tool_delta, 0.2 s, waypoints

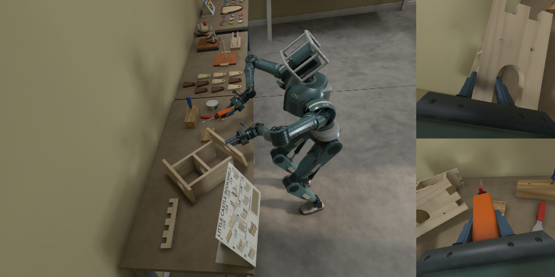R -89 1221 1524, -84 44 -32, -36 0 93, 42. L -91 1221 1228, -95 21 -22, 15 96 25, 40. Base. Camera 1386, -12 68 72, 99 17 0

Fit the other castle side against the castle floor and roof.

R501500499500501500490 L516515509517505517460
